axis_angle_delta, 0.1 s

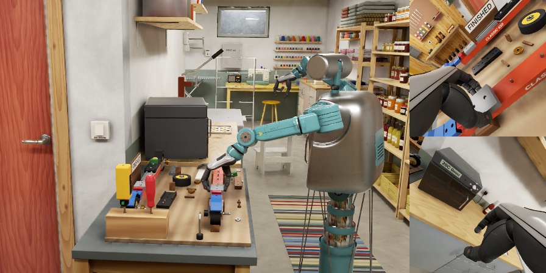R 459 -308 1218, 17 5 -98, 95 26 18, 21, tips 15 22 125, 15 72 126, 6 44 74. L 287 664 977, 0 2 -100, -86 -51 -1, 43, tips 15 -18 124, 24 -75 125, 7 -76 125. Base. Camera -486 1968 1495, 52 -83 -21, -84 -54 1

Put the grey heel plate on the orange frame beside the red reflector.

right position: 0.0 0.0 0.0; gripper: 2.2; thumb: 0.0 0.0 0.0; index: 0.0 0.0 0.0; middle: 0.0 0.0 0.0
left position: 0.0 0.0 -0.1; rotation: -0.52 0.85 -0.10 0.1; gripper: 2.8; thumb: 0.1 -1.9 -0.4; index: -0.1 1.0 -0.2; middle: 0.0 1.0 -0.2
base: 0.0 0.0 0.0
